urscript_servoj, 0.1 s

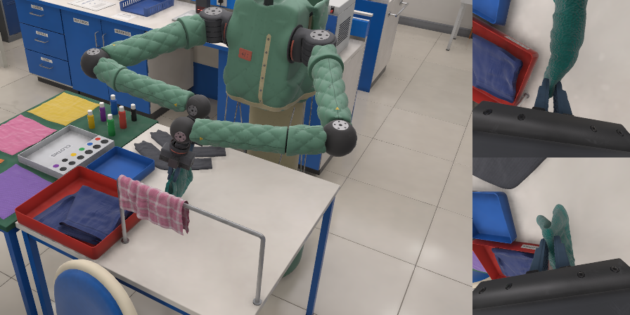R joints 82 32 -93 122 73 -99 76, 617 -40 177, 12 -20 -97, -23 95 -23, 12. L joints 80 33 -88 103 83 -77 84, 761 2 177, 3 -21 -98, -23 95 -21, 10. Torso joints 731. Base. Camera 1940 863 1242, -74 -38 -56, -48 87 4
servoj([1.4379, 0.5559, -1.6260, 2.1228, 1.2751, -1.7289, 1.3222]) # right
rq_move(227) # right
servoj([1.4019, 0.5708, -1.5290, 1.7998, 1.4511, -1.3375, 1.4633]) # left
rq_move(233) # left
set_torso([0.731])
set_base([0.000, 0.000, 0.0000])

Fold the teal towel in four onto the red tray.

servoj([1.4566, 0.6150, -1.6275, 2.1420, 1.2721, -1.7103, 1.1674]) # right
rq_move(238) # right
servoj([1.4049, 0.5569, -1.5197, 1.8060, 1.4206, -1.3359, 1.6077]) # left
rq_move(240) # left
